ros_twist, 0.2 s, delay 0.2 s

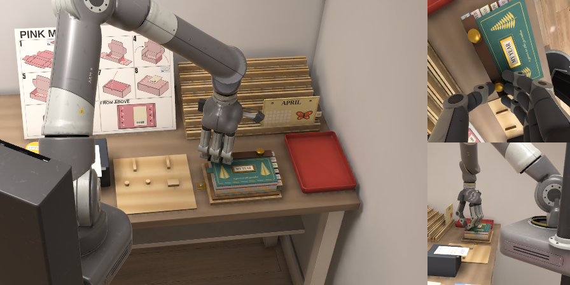R 548 -134 84, 0 0 -100, -99 -12 0, 17, tips 0 -20 175, 30 15 177, 0 20 178, -30 17 177. Base. Camera -728 -589 1363, 69 26 -68, 40 -91 6

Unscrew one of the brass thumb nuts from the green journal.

twist: {linear: {x: 0.001, y: 0.002, z: 0.000}, angular: {x: 0.00, y: 0.00, z: 2.20}}
gripper: {position: 0.002}
thumb: {thumb_x: 0.000, thumb_y: 0.000, thumb_z: 0.000}
index: {index_x: 0.000, index_y: 0.000, index_z: 0.000}
middle: {middle_x: 0.000, middle_y: 0.000, middle_z: 0.000}
ring: {ring_x: 0.000, ring_y: 0.000, ring_z: 0.000}
cmd_vel: {linear: {x: 0.000, y: 0.000}, angular: {z: 0.00}}
